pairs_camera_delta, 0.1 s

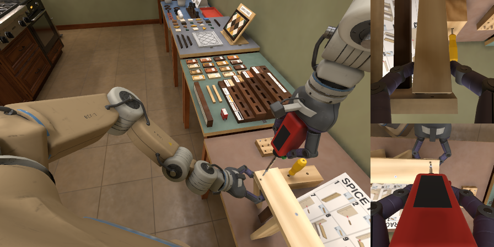R 229 46 412, -1 66 75, -18 -74 65, 34, tips 0 -27 145, 0 24 146. L 241 201 584, 84 25 47, -16 -73 67, 38, tips 0 28 145, 0 -27 146. Base. Camera 788, 0 -67 -74

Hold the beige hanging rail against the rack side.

R: position x=+0 y=-1 z=-1 grip=-15 thumb thumb_x=+0 thumb_y=+39 thumb_z=-19 index index_x=+0 index_y=-52 index_z=-38 | L: position x=-1 y=-1 z=-2 grip=-15 thumb thumb_x=+0 thumb_y=-39 thumb_z=-19 index index_x=+0 index_y=+55 index_z=-37 | base forward=+0 left=+0 turn_left=+0.0
